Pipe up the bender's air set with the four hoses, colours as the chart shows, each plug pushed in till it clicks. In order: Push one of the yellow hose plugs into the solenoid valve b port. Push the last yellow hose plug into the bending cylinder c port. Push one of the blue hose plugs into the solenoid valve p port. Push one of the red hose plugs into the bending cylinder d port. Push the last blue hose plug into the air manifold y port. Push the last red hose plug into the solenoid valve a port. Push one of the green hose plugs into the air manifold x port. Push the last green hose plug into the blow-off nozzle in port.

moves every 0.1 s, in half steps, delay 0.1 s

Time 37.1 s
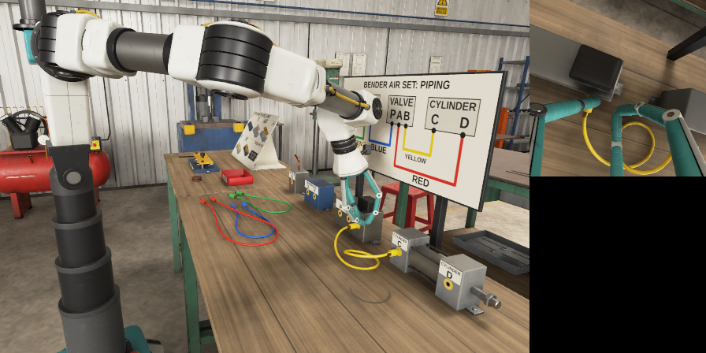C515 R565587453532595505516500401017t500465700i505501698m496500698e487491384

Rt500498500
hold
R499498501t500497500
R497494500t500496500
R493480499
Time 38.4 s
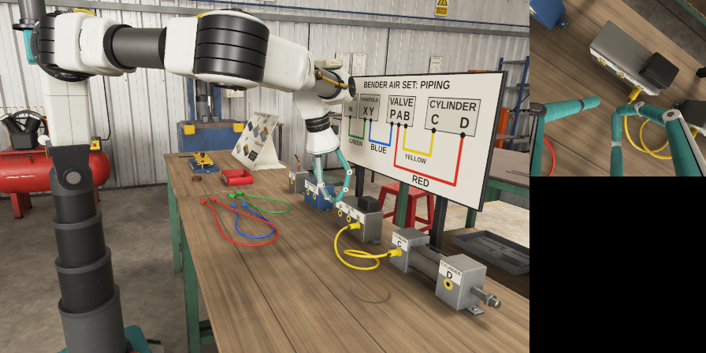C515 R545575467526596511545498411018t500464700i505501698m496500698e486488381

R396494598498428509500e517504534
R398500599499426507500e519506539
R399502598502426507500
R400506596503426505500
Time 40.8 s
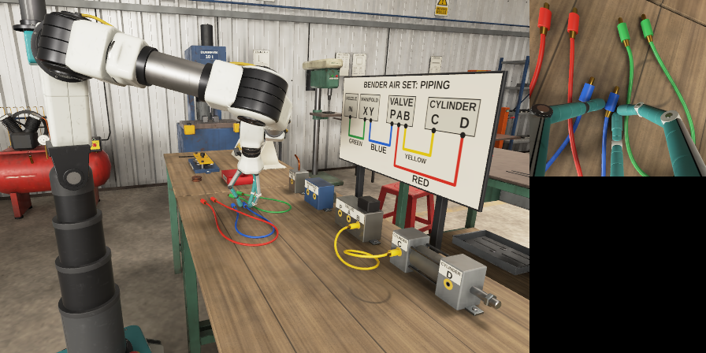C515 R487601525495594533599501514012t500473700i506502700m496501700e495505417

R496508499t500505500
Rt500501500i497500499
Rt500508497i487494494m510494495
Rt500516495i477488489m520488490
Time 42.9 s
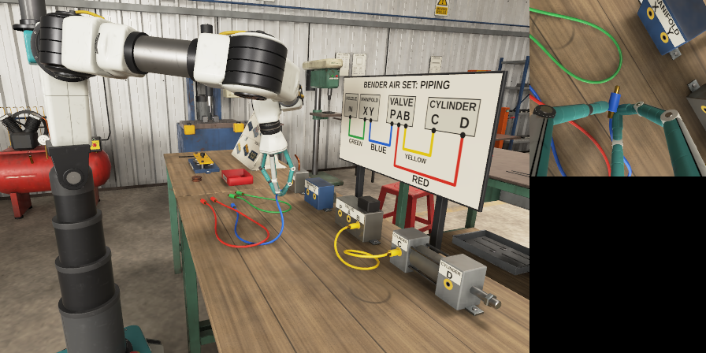C515 R515582498518597516569499427006t500479698i506501700m498500698e494492400

R584506427505580488500t500515495i476488488m521489489
R591514428506574487500t500513496i477489489m519489490
R593534441505560488500i478490490m518490491
R588550458504546490500t500512497
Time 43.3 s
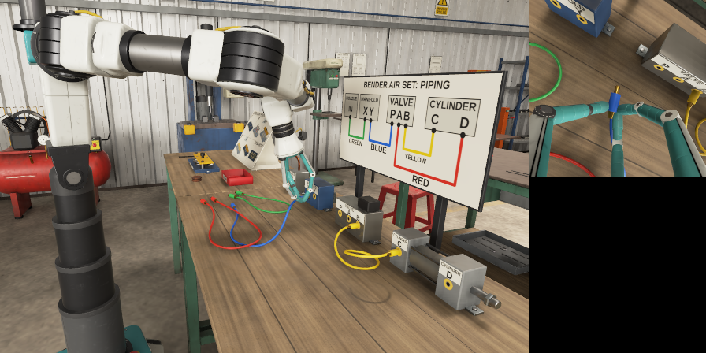C515 R530583485528596507527499404006t500479698i506501700m498501698e492491395

R567554482503526494500
R544544496t500514496i477489489m520489490
R519524503t500516495i474487487m522488488
Rt500513496i478490490m518490491
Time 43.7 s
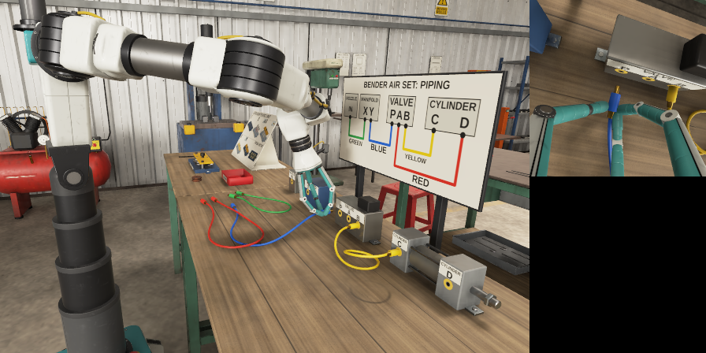C515 R544592479533594502507500400006t500479698i506501700m498500698e492495397

R499500501
hold
hold
R506498503501502499500
R515500508
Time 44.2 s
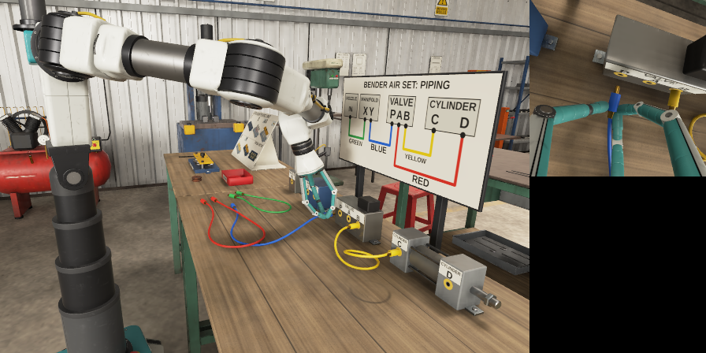C515 R545593479533594503507500400006t500479698i506501700m498500698e492496398

R519498509
R518498510
R515496508
R515496508
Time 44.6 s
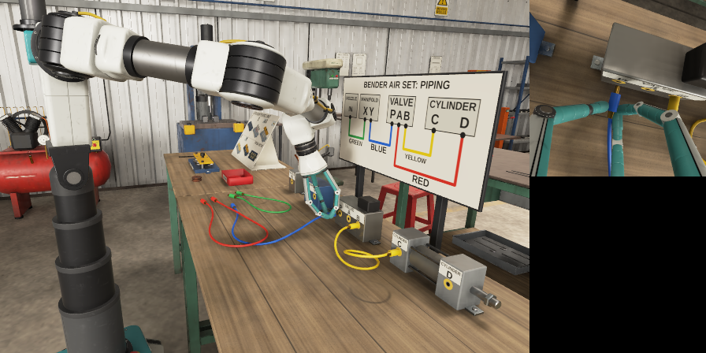C515 R548593481534594503506501400006t500479698i506501700m498500698e493496400

R513496506
R513496506
R512494505t500513496i478489489m520489490
Rt500515495i475487487m524487488
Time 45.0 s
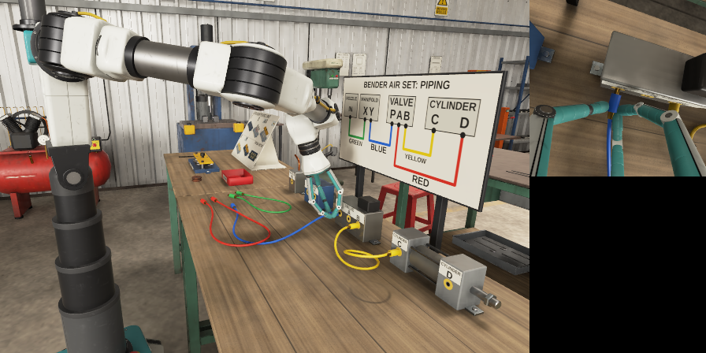C515 R550593482533594503506501400006t500479698i505502700m497501699e493496401

Rt500517495i473485486m526485487
Rt500518494i472484484m528485485
hold
R504496501t500522492i467482481m533482481
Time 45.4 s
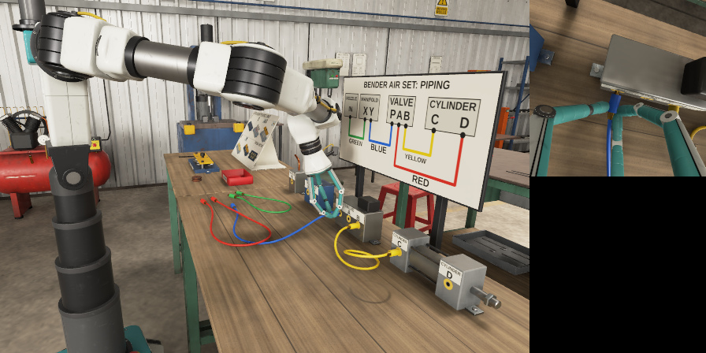C515 R550593482533594503506501400006t500480698i504502699m497501699e494496402

R510496504t500532487i457476471m543476471
R514496505t500533487i456475470m544475470
R520494507t500532487i456474469
R525494509i456474469m545474469
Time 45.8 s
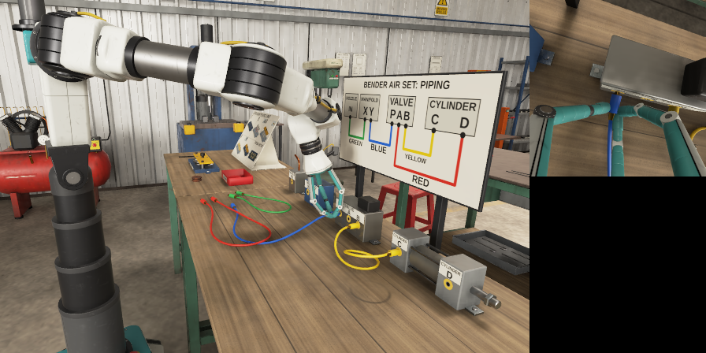C515 R551593482533594503507501400005t500482697i503502699m497502699e494497402

R529494510
R532494510t500532487
hold
hold
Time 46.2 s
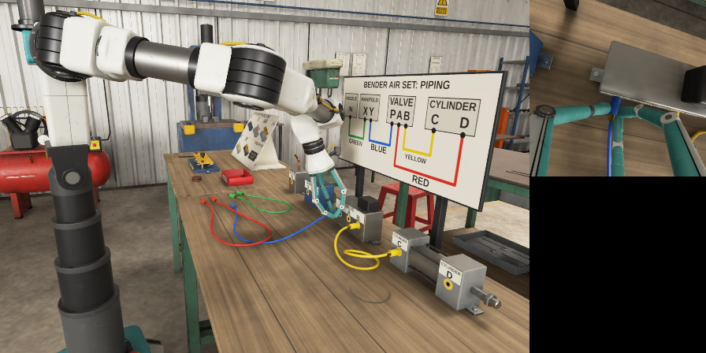C515 R552593483532595502507500400005t500483696i502504699m495503699e494497404

hold
R510494501t500528489i460474472m544474471e501492499
R498496493t500523492i465477477m539477476
R492498491t500520494i468479480m536479480
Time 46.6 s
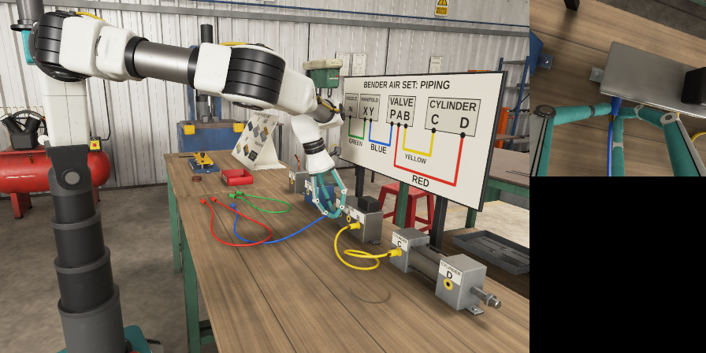C515 R552593483532595502507500400005t500483696i502504699m495503699e494497404

R490498491t500519495i470481482m533481482
R491498492t500518494i471482483m530483483
R491498495t500518495i472484484m528484485
Rt500517495i472485485m527485486
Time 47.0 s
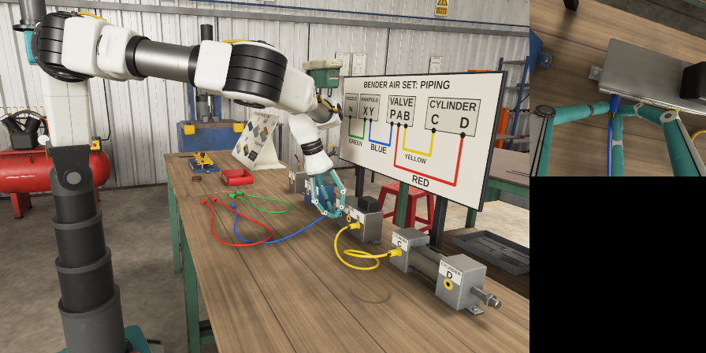C515 R552593482534594503507501400005t500480697i504502700m497501699e494496402

Ri473486485m526486486
Rt500517495i473486486m525486487
R494498497t500492500i497500498m501500498
hold
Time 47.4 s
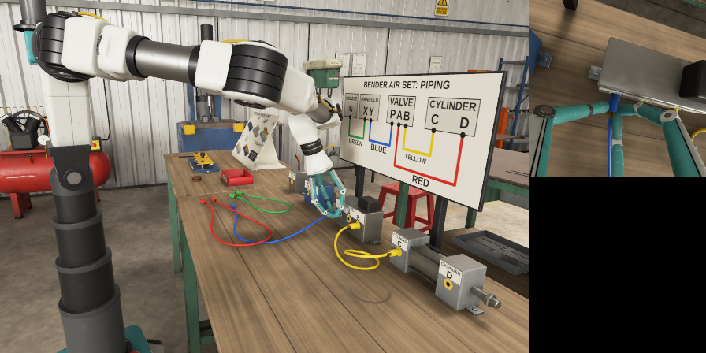C515 R552593482534594503506501400006t500480698i505501700m498501699e494496402

Rt500492500
Rt500491501i495499497m504500498
hold
Rt500496501
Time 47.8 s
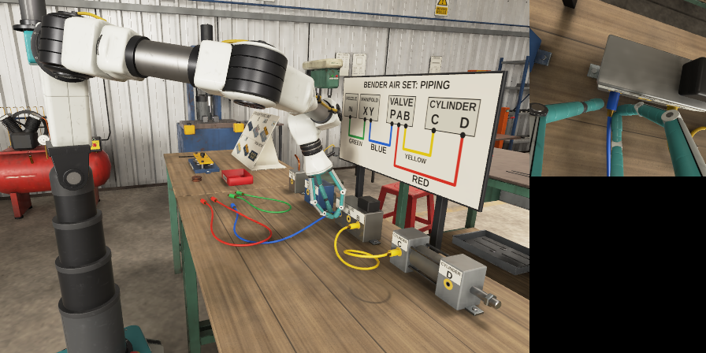C515 R551593481534594503506501400015t500469698i505501699m496501698e494496402

Rt500499501
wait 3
R493480496
R486462495
R465438501502504504500
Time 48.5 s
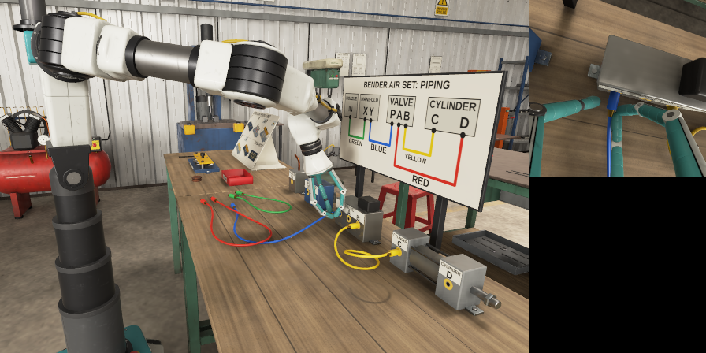C515 R551593481534594503506501400017t500465699i505501698m496501698e494496401

R438426512505508507500
R407430538508514512500
R384442557511520515500
R371462572513526522500
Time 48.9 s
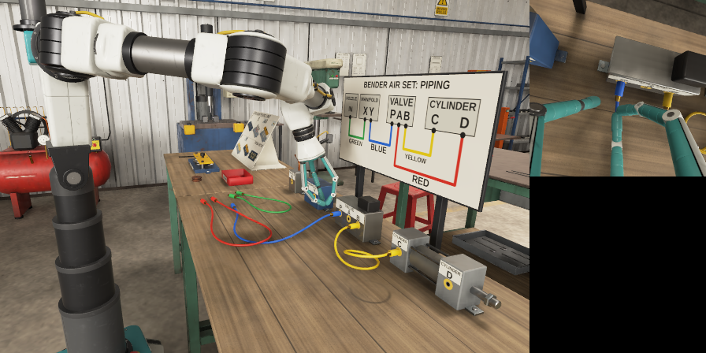C515 R543582483531595504502504400017t500465699i505501698m496501698e493492398

R367474580514530526500e510502533
R367482582514534529500
R368486581516534530500
R368492581514536532500
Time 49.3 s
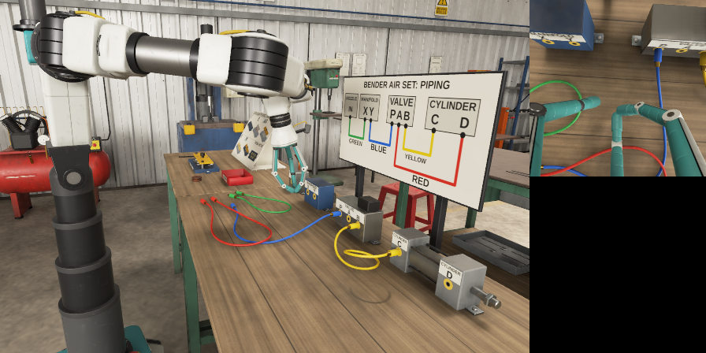C515 R520577496519598508485511402017t500465699i505501698m496501698e495492404

R371496581513538533500
R371500584512538535500
R371502584512538535500
R370508585509536535500e503530556
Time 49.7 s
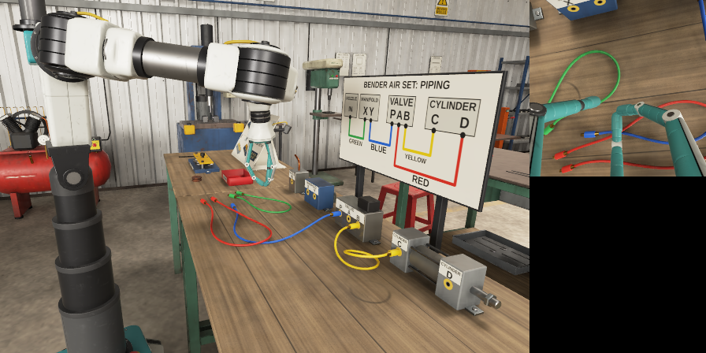C515 R497577510503599513461513409017t500465699i505501698m496501698e496496413

R370512582508536534500e500532559
R371518584505532531500e497540567
R374526583504530528500e492548568
R382536577503524524500
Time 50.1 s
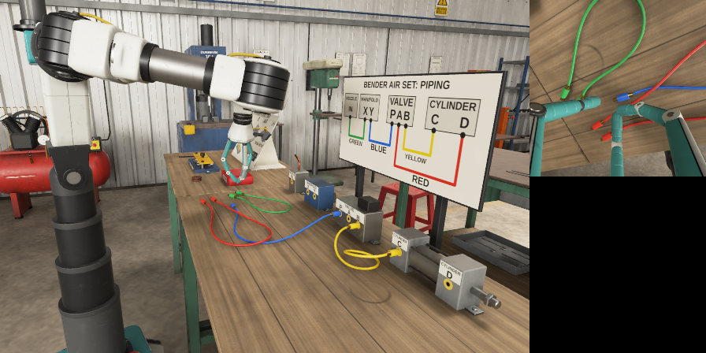C515 R475579525487597519441508420017t500465699i505501698m496501698e497501424

R397542567502520518500
R430546545502512513500
R459540525502508507500
R485528508502504504500
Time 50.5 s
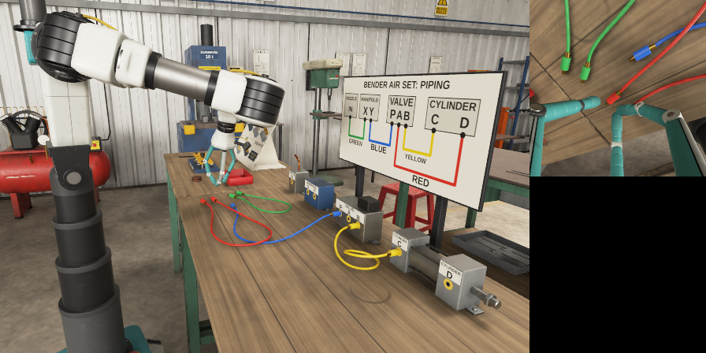C515 R456585537478595522431501428017t500465699i505501698m496501698e495509436

R493512502
hold
hold
R492524500501504499500t500502500i499501501m499502502
